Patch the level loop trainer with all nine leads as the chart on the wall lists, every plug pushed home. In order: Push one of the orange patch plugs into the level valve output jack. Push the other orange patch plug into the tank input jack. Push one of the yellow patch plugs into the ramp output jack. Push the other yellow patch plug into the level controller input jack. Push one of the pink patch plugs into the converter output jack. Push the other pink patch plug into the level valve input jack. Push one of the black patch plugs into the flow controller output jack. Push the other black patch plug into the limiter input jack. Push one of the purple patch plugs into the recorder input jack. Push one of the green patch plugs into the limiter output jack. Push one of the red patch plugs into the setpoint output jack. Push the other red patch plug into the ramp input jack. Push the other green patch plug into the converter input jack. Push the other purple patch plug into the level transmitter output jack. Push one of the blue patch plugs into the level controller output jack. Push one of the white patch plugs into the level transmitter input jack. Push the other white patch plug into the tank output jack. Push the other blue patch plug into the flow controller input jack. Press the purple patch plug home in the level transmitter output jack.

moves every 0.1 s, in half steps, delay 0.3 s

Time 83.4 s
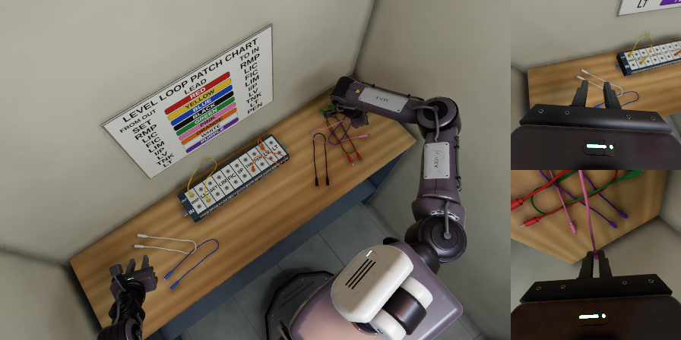C568 R584798422542585533483472595010e603706361 L402774289481570569596500527028e442711171

R453380485521522544500e548458472
R456380484520522546500e544468472
R461380487518520545500e541480473
R466378487515520546500e537480473
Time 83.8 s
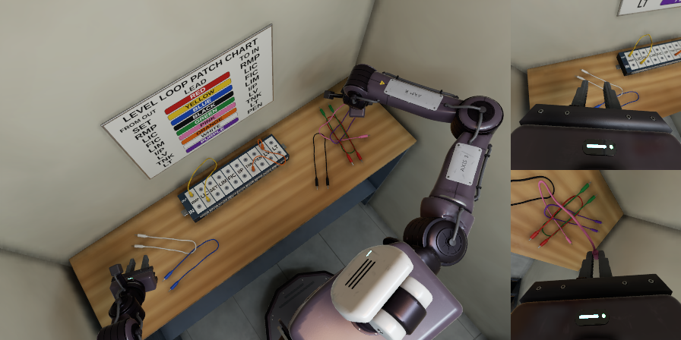C568 R573772419521587545510452587010e620696355 L402774289481570569596500527028e441711171

R464378482511520548500e533486475
R459390467510520550500e529496478 L501498498
R444426440508520551500
R430462413505518551500
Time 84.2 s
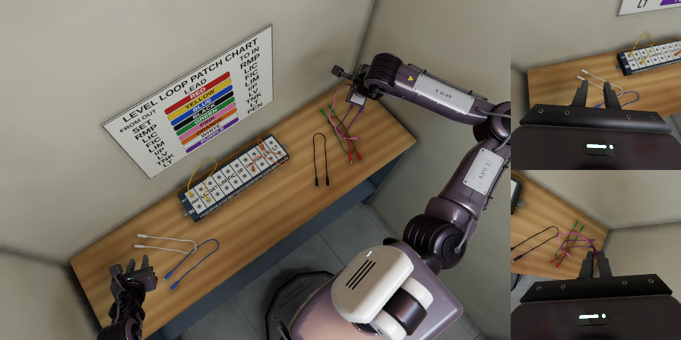C568 R564745416499584555541450576010e630691348 L402774289481570569596500527028e441711172

R425490399503516550500
R425506394501514551500
R425514394497512549500
R424516396496510544500e482482511
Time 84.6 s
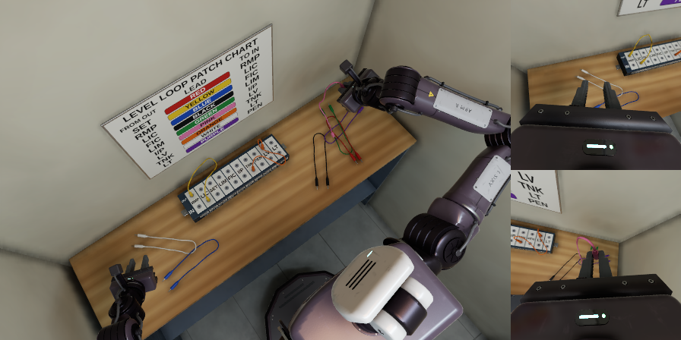C568 R551731402477575562568467566010e636692344 L402774289481570569596500527028e441711172

R425526401495508532500
R427538407497504521500
R428564424498502511500
R431586444
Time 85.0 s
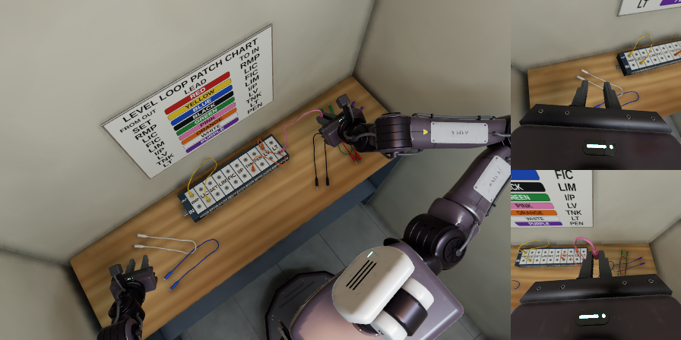C568 R534734380458564564581493559010e636692344 L402773289481570569596500527028e441711172

R435598460499500502500e358490545
R439602465e363512534
R443604467e364532523
R444606470e375550513
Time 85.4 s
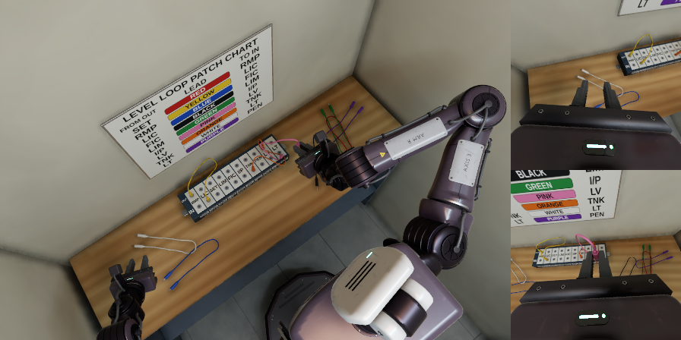C568 R517750365455562564582499558010e613683355 L401774289481570569596500527028e441711172

R441604470e390572506
R441604470
R440604477
R437602489
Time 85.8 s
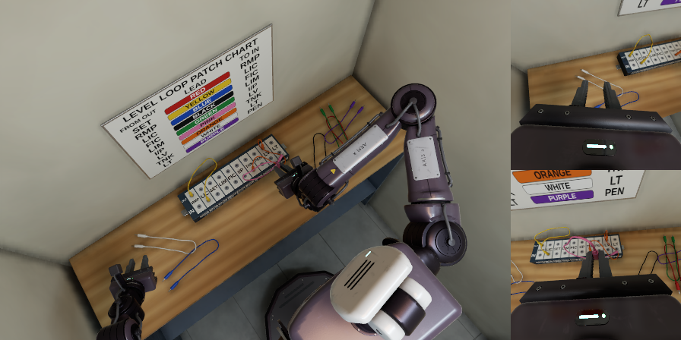C568 R505770360455562564582500558010e583689361 L401774289481570569596500527028e441711172

R434588518e440526477
R435572545e448504479
R443548559e467500485
R457530558e492512493
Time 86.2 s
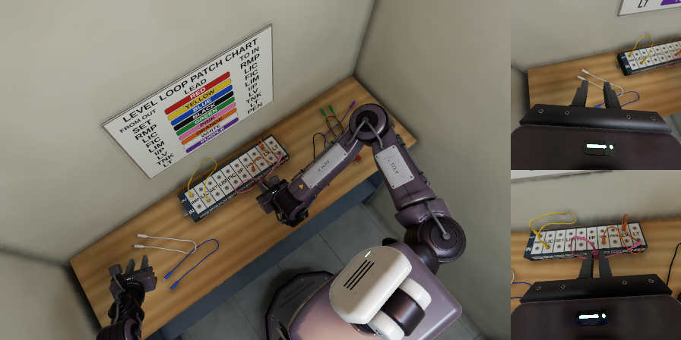C568 R489796355455562564582499557010e563705358 L401774289481570569596500527028e441711172

R471516546e503516502
R485508530e503512502
R493502517e508514502
R498500508e506512501
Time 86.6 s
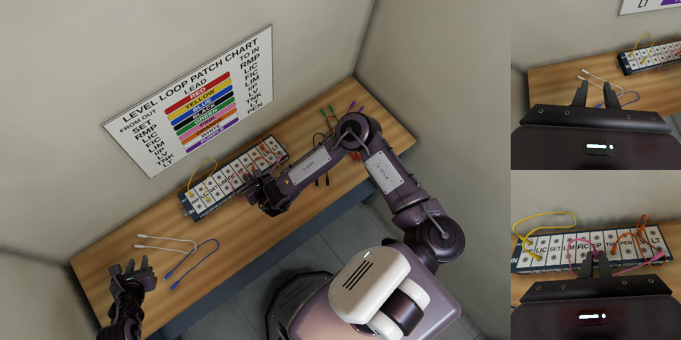C568 R477807367455562564582499558010e556708355 L401774289481570569596500527028e441711171

R502498504e505506503
Re502502501
hold
hold
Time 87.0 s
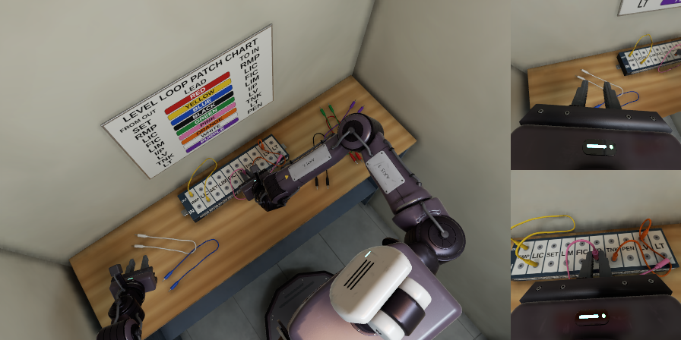C568 R475808370455562564582500558010e557711356 L401774289481570569596500527028e441711171

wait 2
R487500523499500502500
R472502544e493508496
R468508551e496522495
R471514546
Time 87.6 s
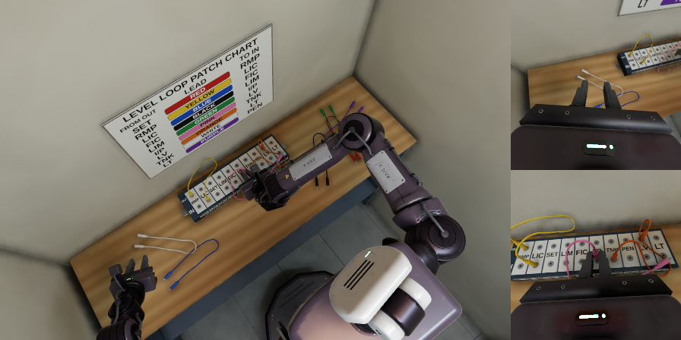C568 R475808370455562564582500558010e558711356 L401774289481570569596500527028e441711171

R482514531
R491510516
R498508503
R503508499e499516497
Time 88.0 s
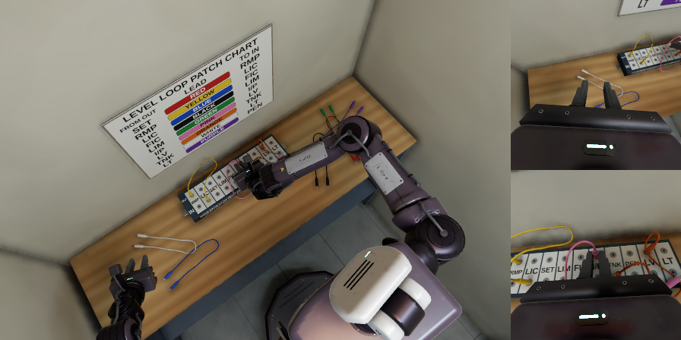C568 R469810379455562564582500558010e556714355 L401774289481570569596500527028e441711172

R504510500e507524500
R504510500e505522499
R504514498
R505516499
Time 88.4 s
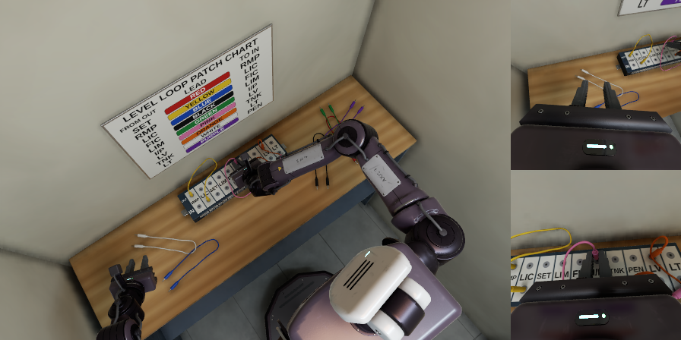C568 R466812382454562564581500558010e555716354 L401774289481570569596500527028e442711171

R505512499
R504508498500500500500
R504506498
hold
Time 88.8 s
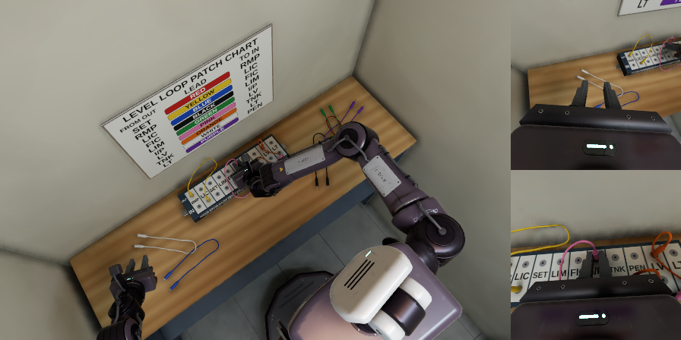C568 R467815382454561564582501558010e556719354 L402774289481570569596500527028e441711171

R505506499
R506512497
R506518497
R507524495
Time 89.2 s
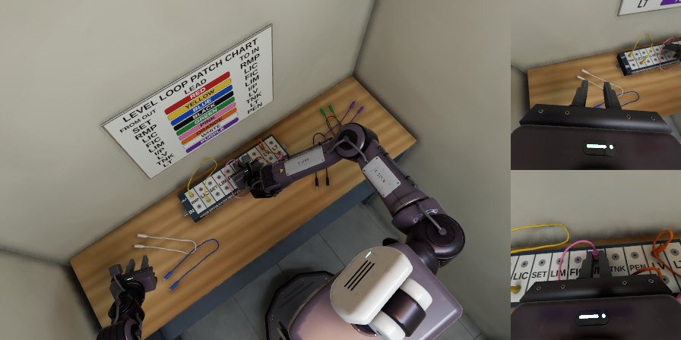C568 R467816382454561565582501558010e556720354 L401774289481570569596500527028e441711172

R507528495
hold
R508528493
R507528495
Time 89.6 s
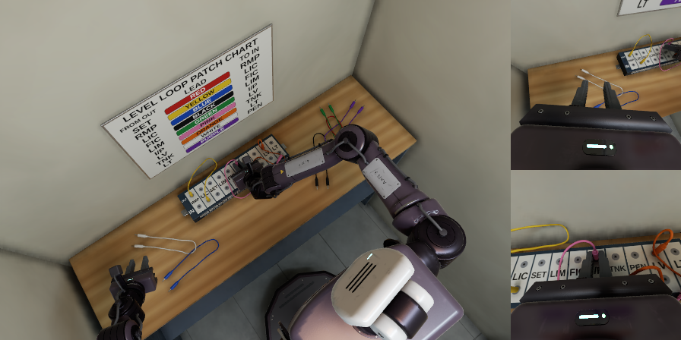C568 R467816382453559566582501557010e556720354 L402773288481570569596500527028e441711172

R505528499
R504520498
R504508498
R505502496
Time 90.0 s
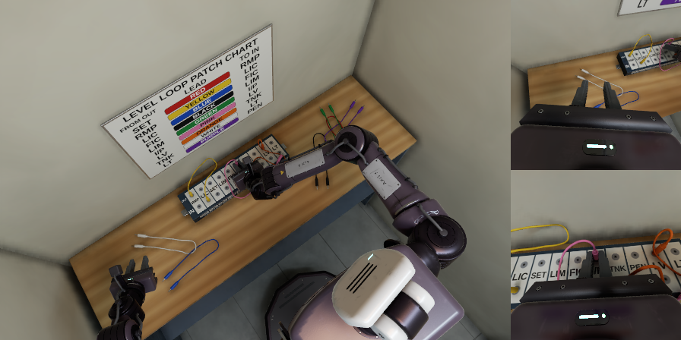C568 R467816382453559566582501557010e555721353 L402774288481570569596500527028e441711172

hold
hold
R504498498
R503496499500500500511
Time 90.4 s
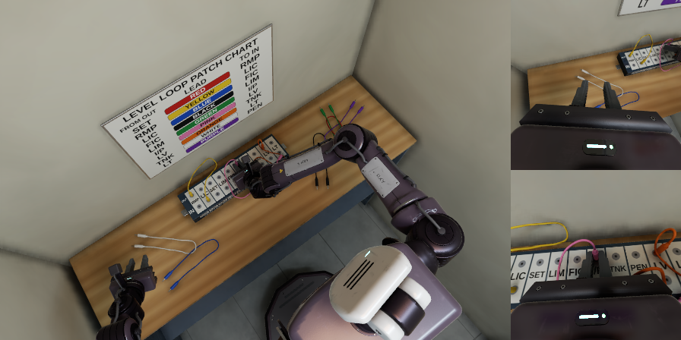C568 R467817383454561565582500558010e556721354 L401774289481570569596500527028e441711172

hold
hold
hold
R504496498
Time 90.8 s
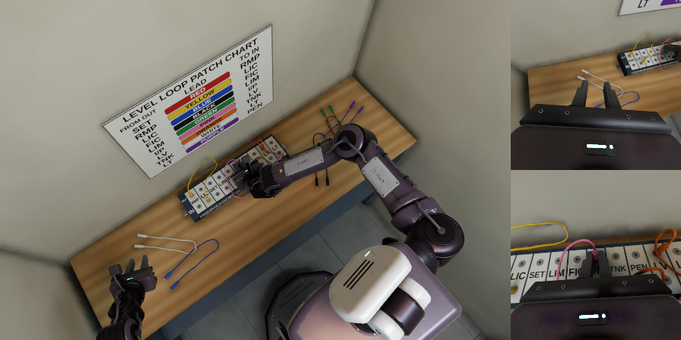C568 R467817383454561565582500558010e556721354 L401774289481570569596500527028e441711171

R508490493
R516478484
R525456468499500502500
R535436456498504503508
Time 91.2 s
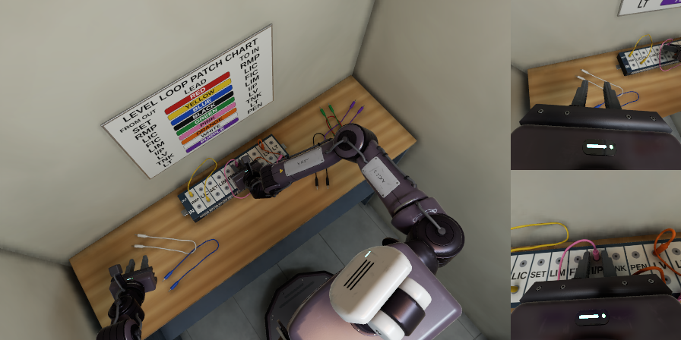C568 R467817382454561565582500558021e556720354 L401774289481570569596500527028e442711171

R540438454488524514500
R538448462477542528500
R534462473472554537500
R529474482471560539500
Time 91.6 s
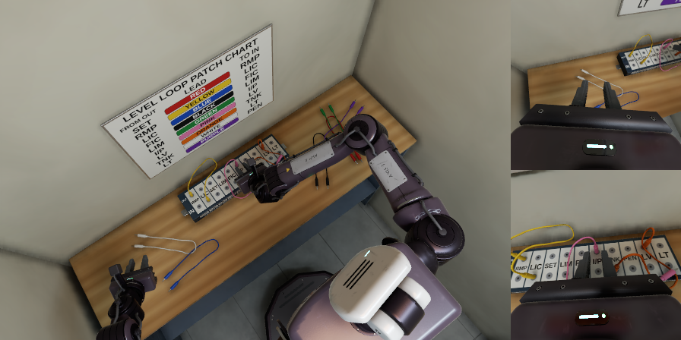C568 R472806375455561565584504555021e562716357 L401774289481570569596500527028e441711171

R530482485473562540500e523590476
R532484484474562541500
R534484485478562543500
R538486487480562542500
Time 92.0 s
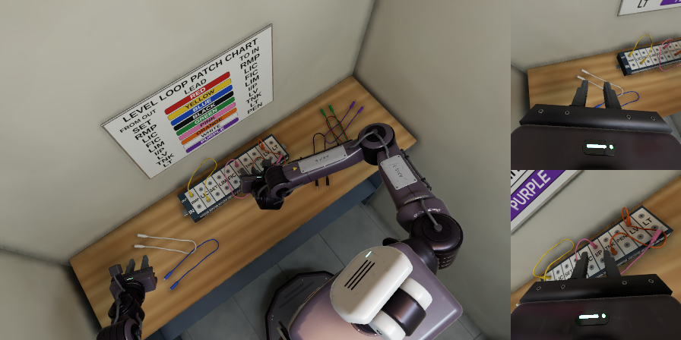C568 R478799369463564568593532520029e572729357 L402774289481570569596500527028e441711171

R539488488482562543500
R541490489484562544500
R538490494487564543500
R537492500489564542500
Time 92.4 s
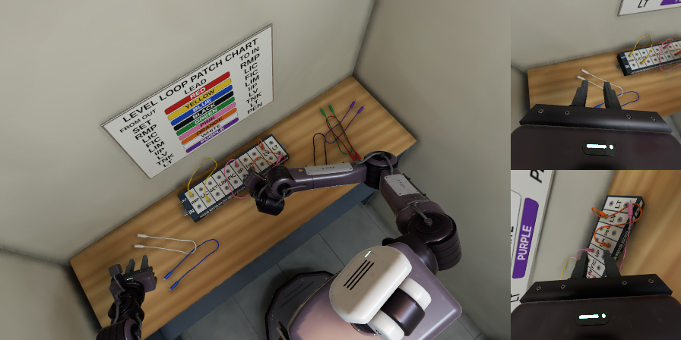C568 R486796366477566571571561466029e578750347 L401774289481570569596500527028e441711171

R533494510493562544500
R529496521495562545500
R522498529497564545500
R516502532497562545500
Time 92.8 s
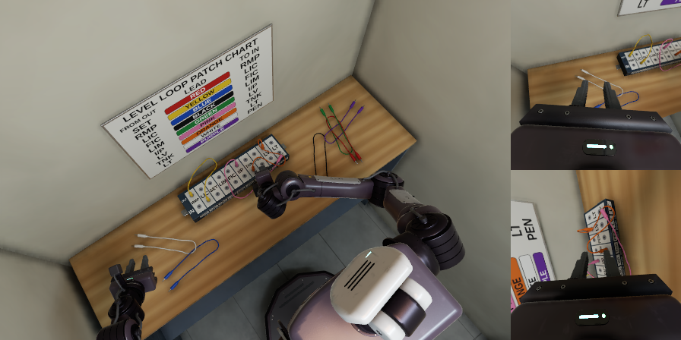C568 R493794365488568573530572438029e583762336 L401774289481570569596500527028e441711172

R513502533500562544500
R513502533502562545500
R512502532506562545500
R512504535509562544500
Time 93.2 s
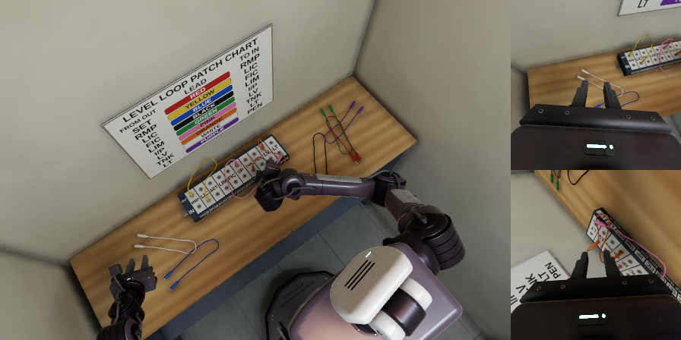C568 R498794371501568574473571435029e585762337 L401774289481570569596500527028e441711172

R512508532511562545500
R514510531511562545500
R517514526513560545500
R518518524516560544500
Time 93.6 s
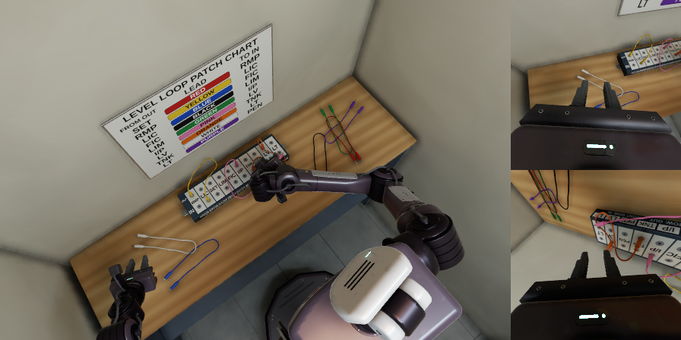C568 R500795379515567573421552468029e583760339 L401774289481570569596500527028e441711172

R520522521519560543500
R520526518520558542500
R519526515517542531500
R516520512511526518500
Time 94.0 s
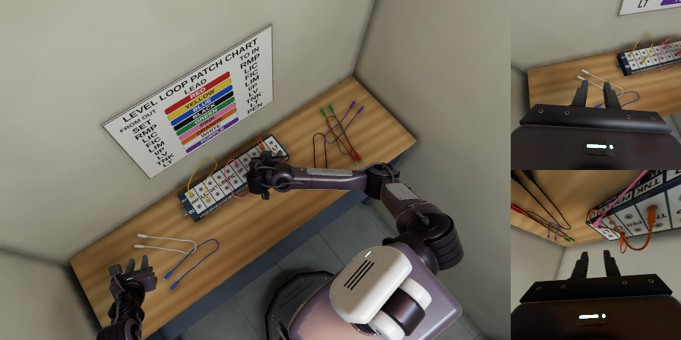C568 R503798385525565571404527509029e580758341 L401774289481570569596500527028e441711172

R512512507506512510500
R506506501502504504500
hold
hold
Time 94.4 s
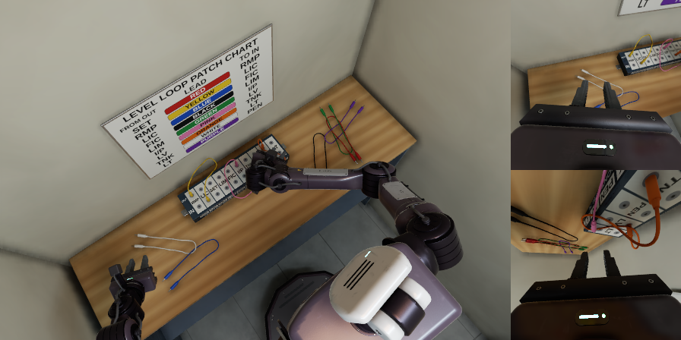C568 R507804389534563569410501544029e578757342 L401774289481570569596500527028e441711171

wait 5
R504498500
hold
hold
hold
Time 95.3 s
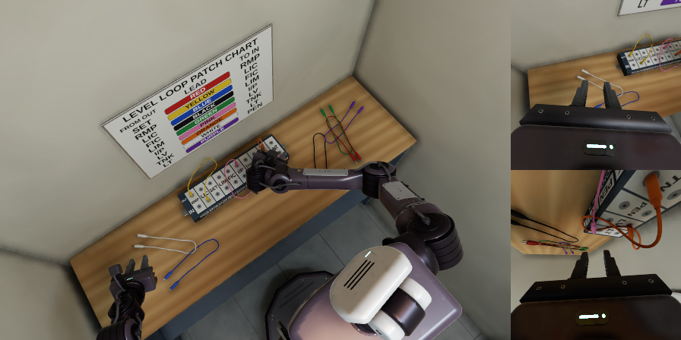C568 R507805389534563570410500544029e578757342 L401774289481570569596500527028e441711171

R503520499494504503493
R503540499490508506500
R503550499492506507500
R503552499495502504500
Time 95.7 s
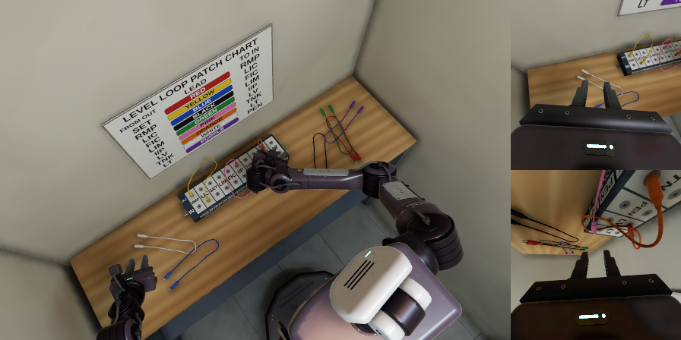C568 R507805389534564569410500544029e578757342 L401774289481570569596500527028e441711171

R503542499
R503526499
R503510499
R503502499
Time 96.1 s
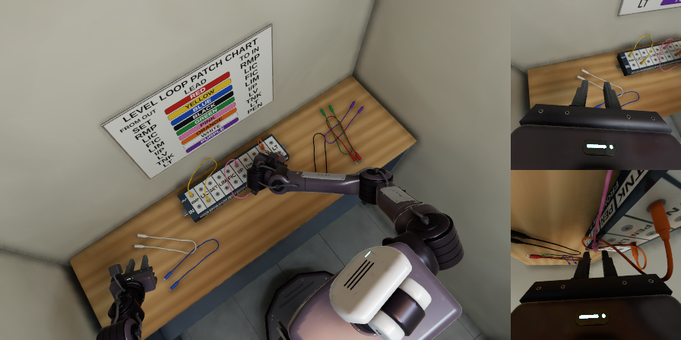C568 R507816389535568564412500548022e576760338 L401774289481570569596500527028e441711171

hold
R503498499500500500478
hold
hold
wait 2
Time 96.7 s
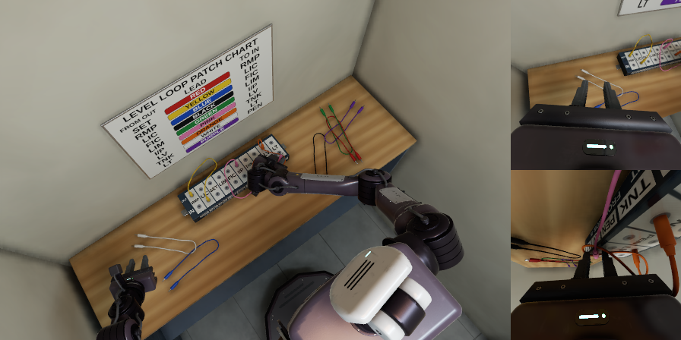C568 R507819389535568564412500548022e575760338 L401774289481570569596500527028e441711171

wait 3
R505486496
R506470494498496499500
R507460488489478487500
R507456483481458473500
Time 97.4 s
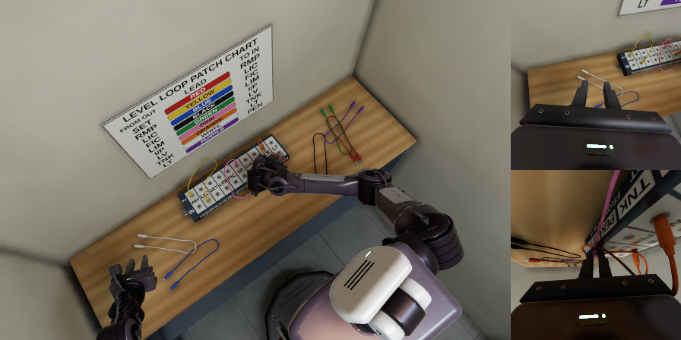C568 R507819389535568564412500548009e575760338 L401774289481570569596500527028e441711171

R506464482479442465500
R506476482479436460500
R504484481480434458500
R502488480483432458500
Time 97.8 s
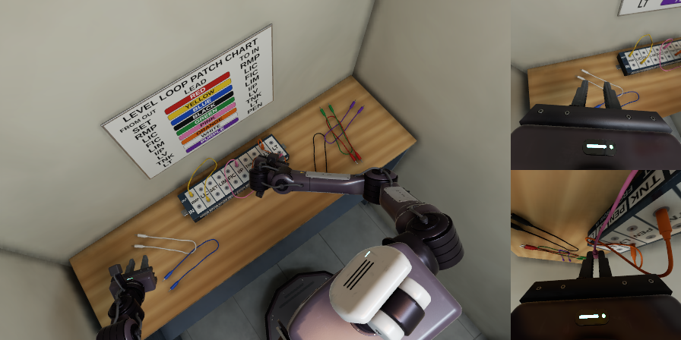C568 R508811386530570564406512531009e580761338 L401774289481570569596500527028e441711171

R502490480485432459500e516512488
R503490479487432458500e512512486
R502492476489432459500
R502494476492432458500
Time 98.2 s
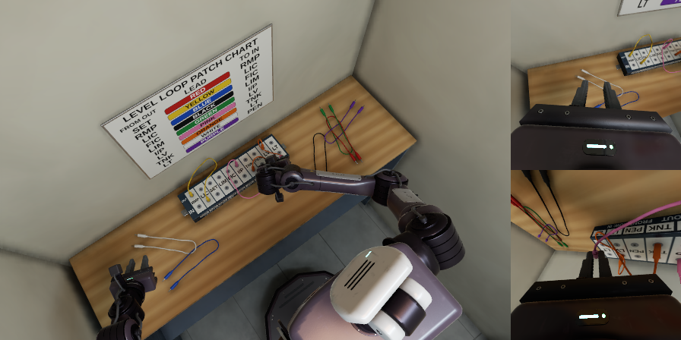C568 R508807382519572566412542479009e587762337 L401774289481570569596500527028e441711172

R501496478494432458500
R500496477496432459500
R498498476498432460500
R498500476501430459500
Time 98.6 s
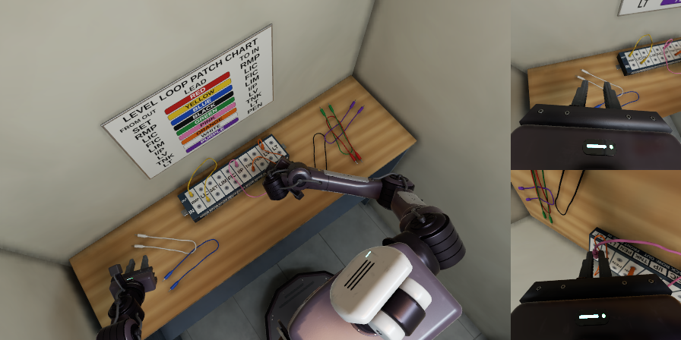C568 R508806378509574567445559441009e591764335 L401774289481570569596500527028e441711172

R498500476503430458500
R499500474505430459500
R498500476509432461500
R496500475510432462500
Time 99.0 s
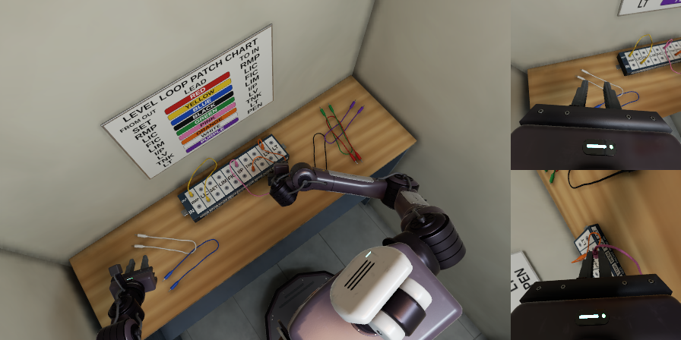C568 R507805372496575566510566426009e594763335 L401774289481570569596500527028e441711172

R496500475513432461500
R495502476514432460500
R494502483516432461500
R492502493519432463500
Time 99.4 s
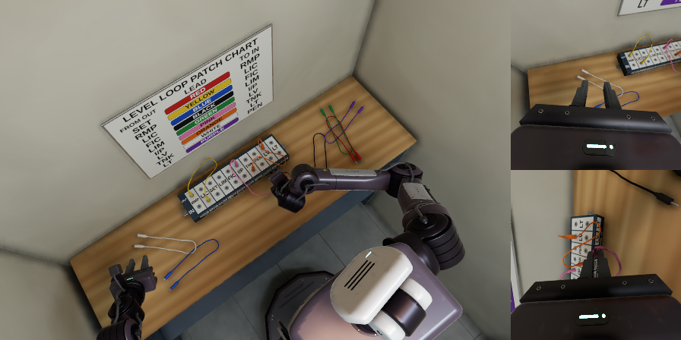C568 R505805367483574565565558451008e595756343 L401774289481570569596500527028e441711172

R493502508521432464500
R494500518524432463500
R494498527525432464500
R495498532526436467500
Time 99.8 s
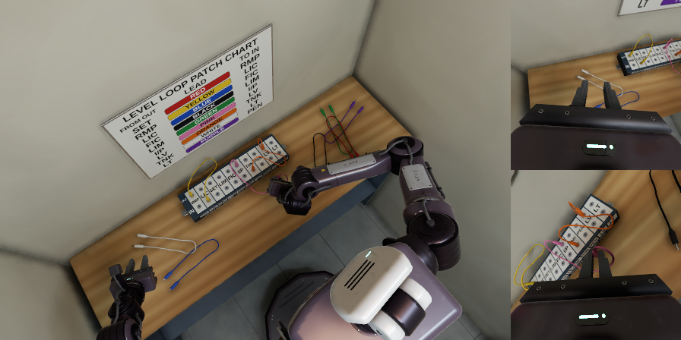C568 R503806363472572563593536500009e593738355 L401774289481570569596500527028e441711172

R497498533519458479500
R499498530508482491500
R501500519502494497500e494484503
R502498508e495492501
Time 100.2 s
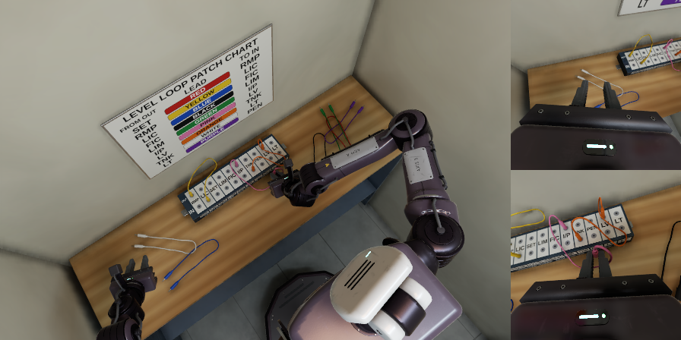C568 R502806368462571560589510545009e591717362 L401774289481570569596500527028e441711172

hold
hold
hold
R517510531
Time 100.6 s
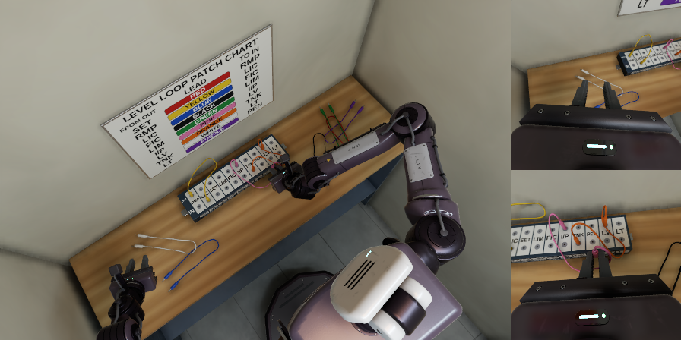C568 R501806373459570558582500558009e591713362 L401774289481570569596500527028e441711172

R529520558502498501500e526494499
R516514553e520504498
R497506533500500500500e504516498
R481508528
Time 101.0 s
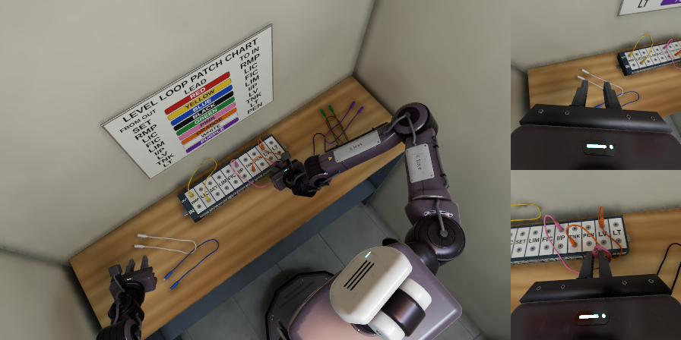C568 R503808378459570559582500557009e592713362 L401774289481570569596500527028e441711171

R475514532
R481516526
R492514514
R501510505
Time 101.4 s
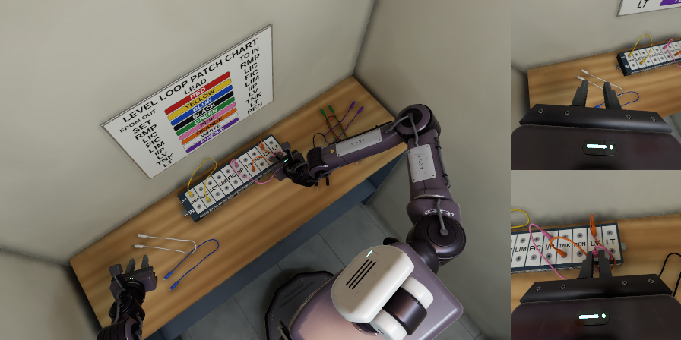C568 R502810385459570558582500558009e594715362 L402773289481570569596500527028e441711172

R504508500
R503508499
R503510499
R503512499
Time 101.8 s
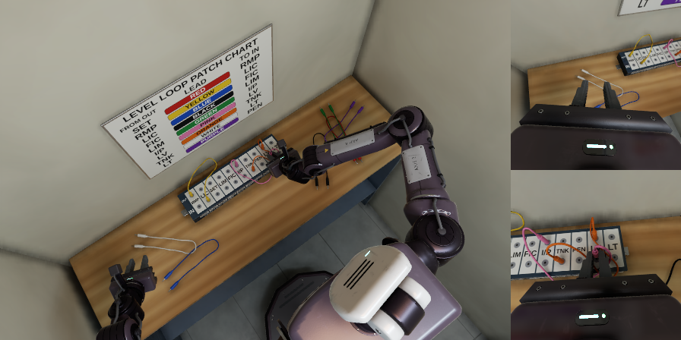C568 R499813389459570558582500558009e590716362 L401774289481570569596500527028e441711171

R504514498
hold
hold
hold
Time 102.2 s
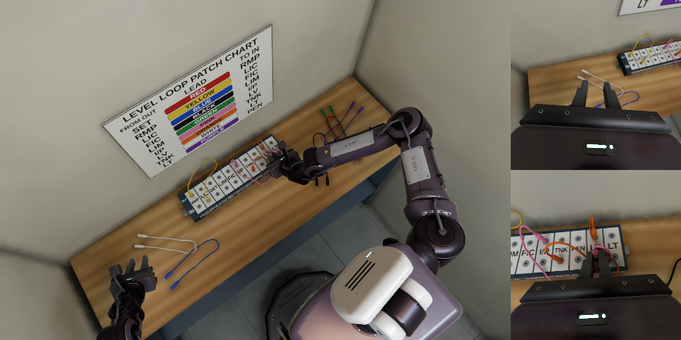C568 R499815389458569559582500558009e590717362 L402773289481570569596500527028e441711172

R503508499
R503500499497498498500
R503496499
R503490499
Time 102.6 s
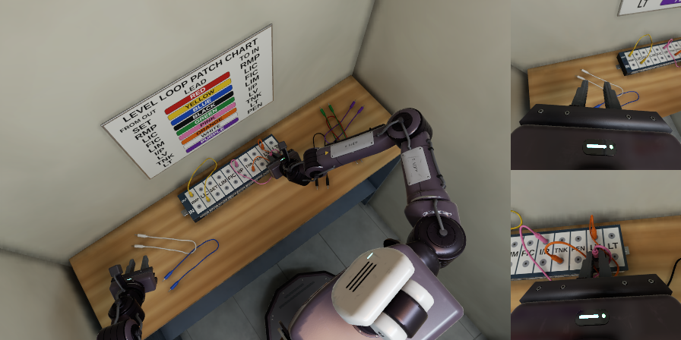C568 R499815389458568560582500558009e589718362 L402774289481570569596500527028e441711172

hold
hold
hold
hold
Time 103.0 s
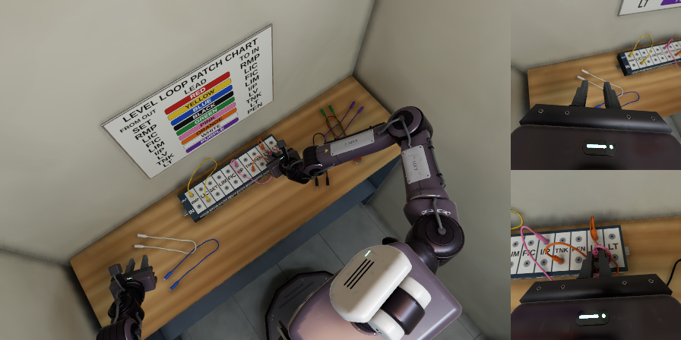C568 R499814389458570558581500558009e590717362 L401774289481570569596500527028e441711172

hold
hold
hold
R503498499
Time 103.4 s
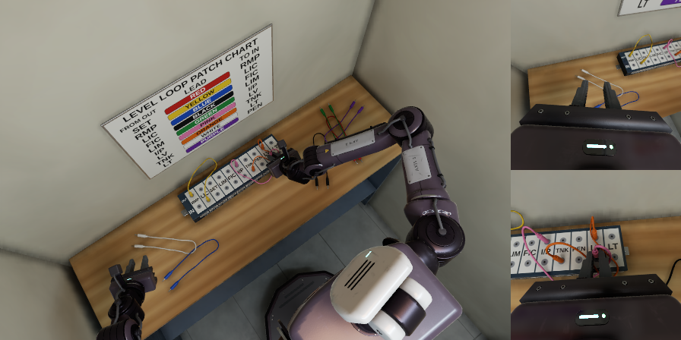C568 R499814389458570558581500558009e590717362 L401774289481570569596500527028e441711171

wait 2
R504500498
R504502498
R504502498
R504502498
R504506498
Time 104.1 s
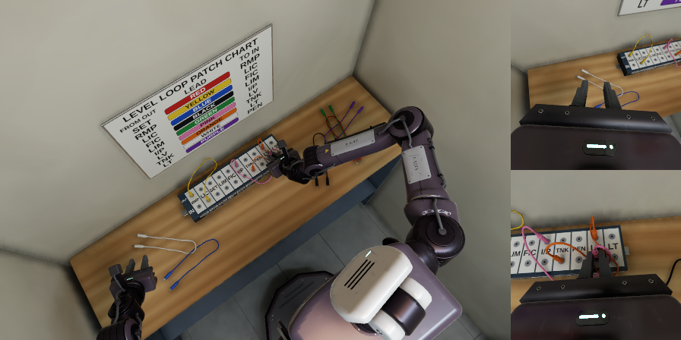C568 R499814389458570558581500558009e590717362 L401774289481570569596500527028e441711171

R503510499
R504510500
R504508498
R504508498
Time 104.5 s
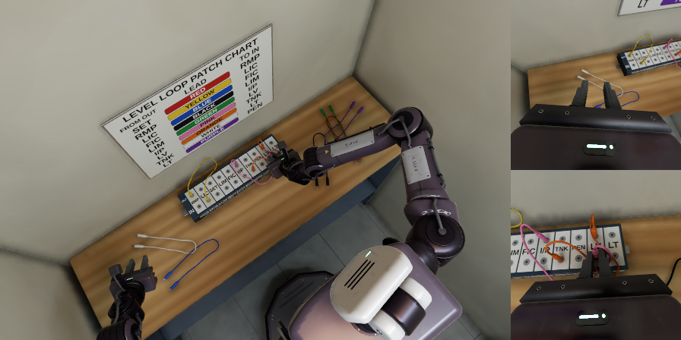C568 R499815389458570558581500558009e590717362 L401774289481570569596500527028e441711171

hold
hold
R505512499
R506518497
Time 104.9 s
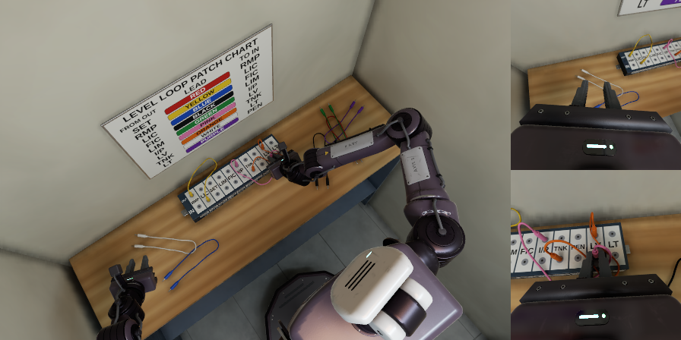C568 R499816389458569559581500558009e590718362 L402774289481570569596500527028e441711172

R506516497
hold
hold
R507518495
